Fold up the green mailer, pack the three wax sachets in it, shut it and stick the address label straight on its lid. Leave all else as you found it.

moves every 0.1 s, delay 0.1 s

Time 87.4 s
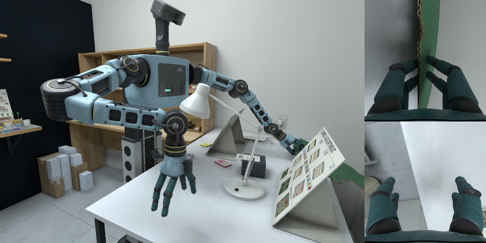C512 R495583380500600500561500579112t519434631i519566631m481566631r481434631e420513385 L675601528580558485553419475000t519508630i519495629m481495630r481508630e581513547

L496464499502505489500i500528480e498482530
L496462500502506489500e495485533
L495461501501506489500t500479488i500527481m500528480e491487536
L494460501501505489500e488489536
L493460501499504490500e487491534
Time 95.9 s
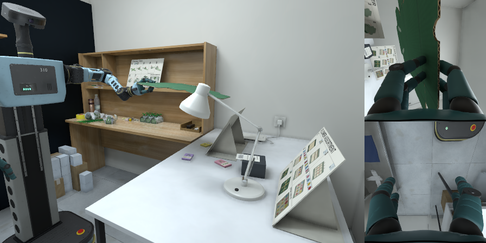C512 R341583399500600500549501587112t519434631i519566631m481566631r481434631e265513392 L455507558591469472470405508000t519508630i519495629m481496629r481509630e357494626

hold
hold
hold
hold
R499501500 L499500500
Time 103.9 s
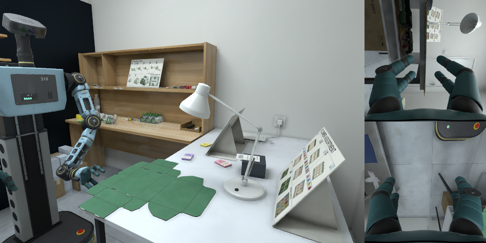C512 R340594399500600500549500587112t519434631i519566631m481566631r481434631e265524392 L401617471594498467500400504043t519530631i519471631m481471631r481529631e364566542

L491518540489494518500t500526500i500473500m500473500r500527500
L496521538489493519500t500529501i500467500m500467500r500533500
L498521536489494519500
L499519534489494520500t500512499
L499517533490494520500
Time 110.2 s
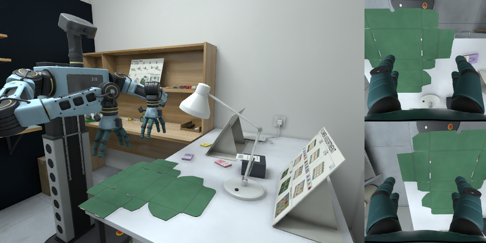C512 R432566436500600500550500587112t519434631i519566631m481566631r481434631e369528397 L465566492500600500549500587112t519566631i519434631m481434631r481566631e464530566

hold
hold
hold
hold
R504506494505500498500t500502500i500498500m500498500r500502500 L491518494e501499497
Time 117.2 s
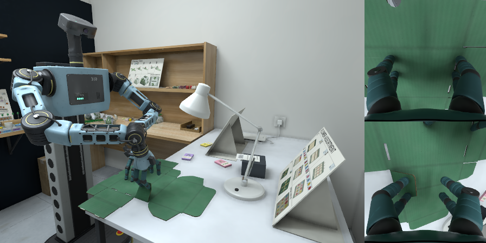C512 R467599440517594531545465582060t519462631i519538631m481538631r481461631e383540412 L447613478501600500548500588112t518566631i519434631m481434631r481567631e454548553

R507518515492500504500
R506517512493500503500 Li500505503
R504514508494500502500r500502500
R503510505496500502500 Lr500492503
R502506502r500502499
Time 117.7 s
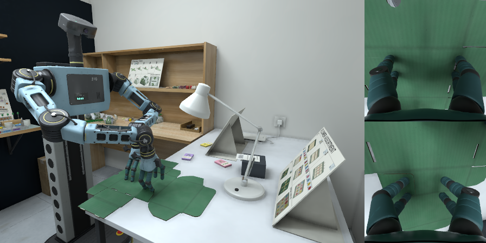C512 R470607446511598519546478586059t519462631i519538631m481538631r481462631e390540421 L447612478500600500548500588112t518566631i519433631m481434631r481566631e454548553

Rr500500499 Lm500505502
Rr500499500
R500498500
R499481498 Li500506502m500505503
R496462496 Lt501496502
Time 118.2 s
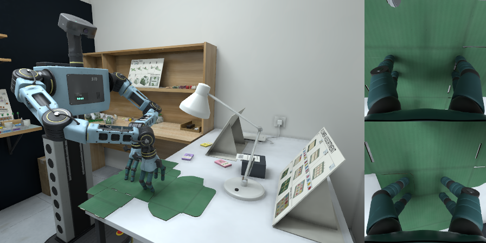C512 R470607446510598518547479586059t519462631i519538631m481538631r481462631e391539422 L447612478500600500548500588112t518566631i519433631m481434631r481566631e454548553

R485452491e486486470
R473454486500500500500 Lr500491502
R460464481497500499500
R451474480495501499500 Lt500496501
R445482482492501499500
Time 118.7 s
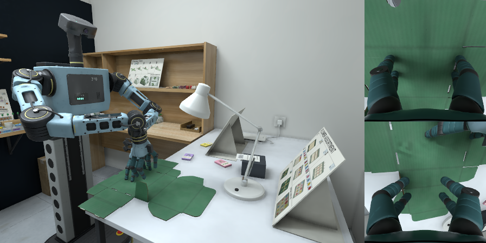C512 R461590442512598516547480586059t519462631i519538631m481538631r481462631e384535410 L447612478500600500548500588112t519566632i519434631m481434632r481565631e454548553

R441487488491501499500 Lr500493503
R441495501491500498500 Li500506501m500505501
R441503513491500498500
R443508523491500498500 Lt499497501
R444511527491501498500
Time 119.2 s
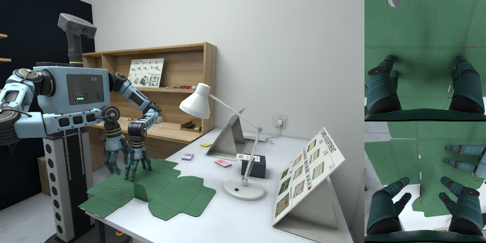C512 R437587441516599503547490588059t519462631i519538631m481538631r481462631e365534398 L447612478500600500548500588112t519566631i519434631m481434631r481566631e454548554

R444512529490501498500
R448511529491501498500
R463507521 L500508502t500496502i500505503
R480504512
R493502504499500501500
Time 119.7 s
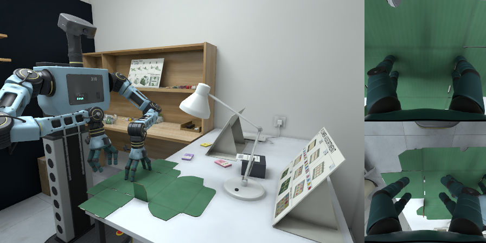C512 R417591451519598491548499588059t519462631i519538631m481538631r481462631e357538398 L447612478501600500548500588112t518566631i519434631m481434631r481566631e454548553

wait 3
Lt500496501
Li500506502
hold
R500501500
hold
hold
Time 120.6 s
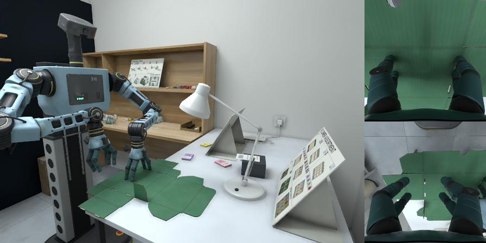C512 R416591452518598490548500588059t519462631i519538631m481538631r481462631e357539398 L447612478500600500548500588112t518566631i519434631m481434631r481566631e454548553

hold
R483510510496500493500e493505501 L500497502
R467520521492500486500 L502487501m500504502
R460531530490500481500 L511486495
R463538535489500478500 L521489489t500501500i500501500m500500501r500498501
R475546536489500478500 L530495485t500503499i500497498m500497499r500505498
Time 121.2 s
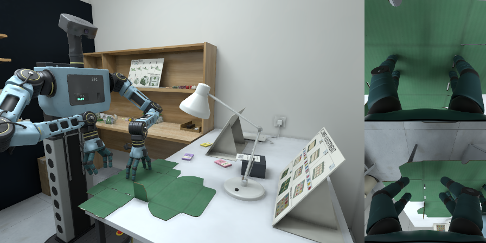C512 R408597456530594483548501588059t519462631i519538631m481538631r481462631e354543400 L448610477500600500548500588108t518563632i519438633m481437632r481560633e455547554

R487552536489500478500 L532499484t500503499i500495498r500506498
R495555535489500478500 L524503488
R500554532490499479500e507533545 L513507494r500503499
R511539518493499484500 L504510499
R521523503 L500511501
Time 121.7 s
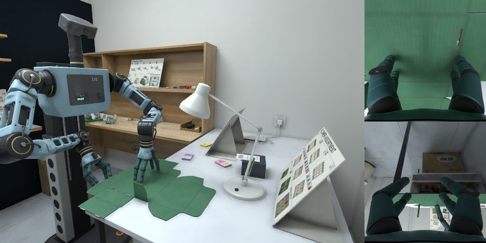C512 R404618470556576468549501587059t519462631i519538631m481538631r481462631e354560416 L459610472500600500548500588112t518566631i519434631m481435632r481565632e455545548

R520510494 L499512500
R512502494501499500500 L499511500
R505490497502499504500 L499510500
R503478498504500507500
R504472497505500510500 L500509501
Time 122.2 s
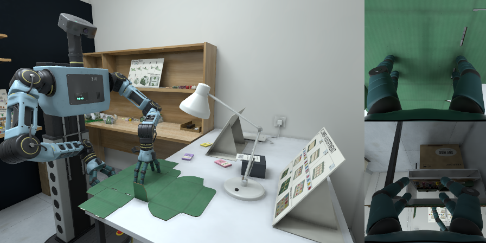C512 R409623470562571466548500588059t519462631i519538631m481538631r481462631e356560419 L459612472500600499548500588112t519567631i519434631m481434631r481567631e455546547

R507469496506500512500
R509470495507500513500 Lt500498501m500499499r500498501
R511471495507500514500e511486487
R514474493507500514500m500501499 Lt500497501r500497501
R517476492507500514500
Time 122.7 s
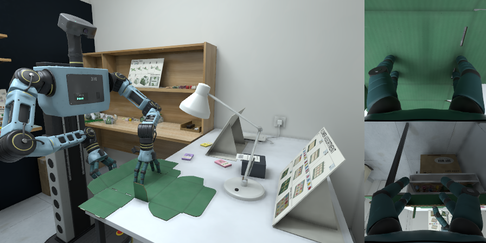C512 R411611469548583474548500588059t519462631i519538631m481538631r481462631e358556413 L459613471500600499548500588112t519567630i519434631m481434631r481568631e455546547

R520479490507500514500 Lm500499500
R522482489507500514500 Lr500497501
R524486488506500511500
R524491488505500508500r500501500 Lt500497502i500500501
R524496488
